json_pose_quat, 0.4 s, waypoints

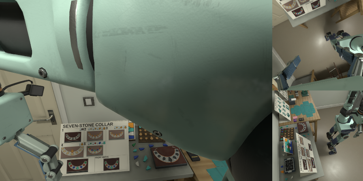R 163 374 1335, 0 0 -100, 0 -100 0, 138. Base. Head 1 21. Camera 13 137 1590, 93 2 -36, 2 -100 0
{"arm": {"position": [0.163, 0.374, 1.335], "rotation": [0.000, 1.000, 0.000, 0.000], "gripper": 0.138}, "base": [0.000, 0.000, 0.000], "head": [0.018, 0.373]}

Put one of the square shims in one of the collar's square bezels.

{"arm": {"position": [0.162, 0.374, 1.335]}, "base": [0.015, 0.022, 0.016]}
